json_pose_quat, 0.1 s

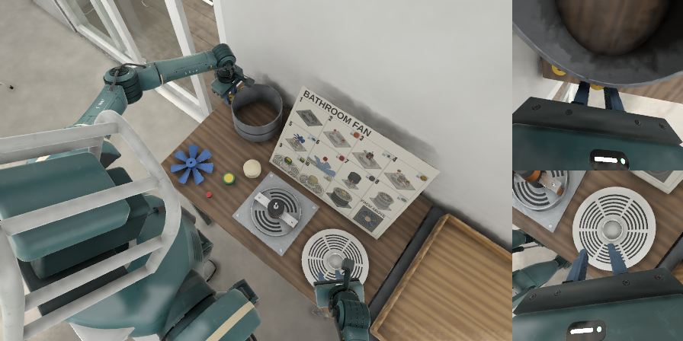R 333 -293 85, 28 37 -88, 79 -62 0, 37. L 544 357 41, 0 0 -100, -99 -13 0, 25. Base. Camera 155 -243 1051, 24 30 -92, 73 -68 -4
{"right": {"position": [0.333, -0.293, 0.085], "rotation": [0.107, -0.873, -0.425, -0.214], "gripper": 0.037}, "left": {"position": [0.544, 0.357, 0.041], "rotation": [0.001, 0.750, -0.661, -0.001], "gripper": 0.025}, "base": [0.000, 0.000, 0.000]}

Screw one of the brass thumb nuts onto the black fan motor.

{"right": {"position": [0.333, -0.293, 0.086]}, "left": {"position": [0.516, 0.355, 0.069], "rotation": [0.001, 0.770, -0.638, -0.001], "gripper": 0.000}}
